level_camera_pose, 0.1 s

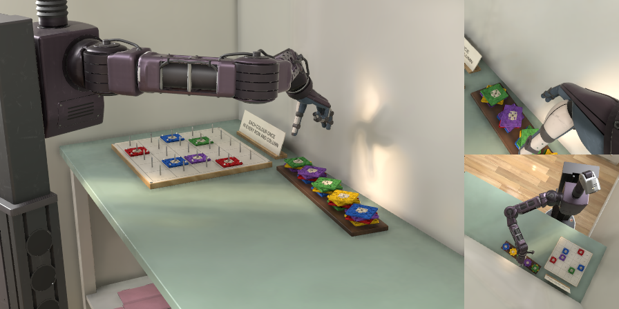R 186 552 1702, -3 100 4, 83 0 56, 81, tips 13 -11 103, 20 89 104, 5 90 105, -8 34 56, -18 32 50. Base. Camera 717, 0 34 94, 100 1 0
R546638675497600504583500556081t500500500i500500500m500500500r500500500l500500500 B500500500

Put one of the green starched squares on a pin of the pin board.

R549645670499600502585500553081
